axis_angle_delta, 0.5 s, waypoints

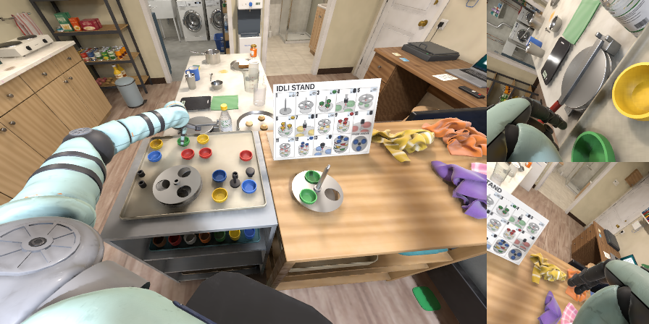R 393 -366 530, 0 0 -100, 100 0 0, 81, tips 13 -10 103, 18 89 104, 3 89 105. L 582 531 51, -13 21 -97, -86 -51 1, 55, tips 13 7 104, 13 -85 105, 5 -37 62. Base. Head 22 45. Camera 100 30 577, 61 26 -74, 37 -93 -2

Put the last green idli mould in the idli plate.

right position: 0.0 0.0 0.0; rotation: 0.07 0.96 0.28 0.1
left position: 0.1 0.3 -2.0; rotation: 0.28 -0.93 0.22 0.1; gripper: 3.8; thumb: 0.0 -1.2 0.0; index: 0.0 1.4 0.0; middle: 0.1 0.0 0.0
base: 0.0 0.0 0.0
head: -0.7 -0.4
